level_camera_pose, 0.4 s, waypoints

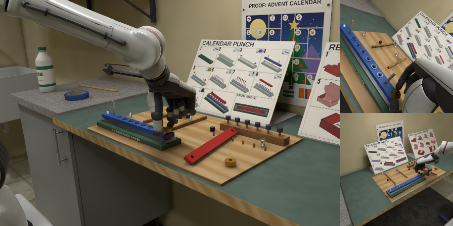R -21 318 899, 2 100 3, 42 -4 91, 15, tips 24 40 154, 25 89 157, 9 63 99, -14 58 88, -30 58 79. Base. Camera 1229, -1 28 96, 100 5 0
R495579475502600503542496591015t500500500i500500500m500500500r500500500l500500500 B500500500

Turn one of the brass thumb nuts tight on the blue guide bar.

R495579475502600503542496591008t483505500i517495500
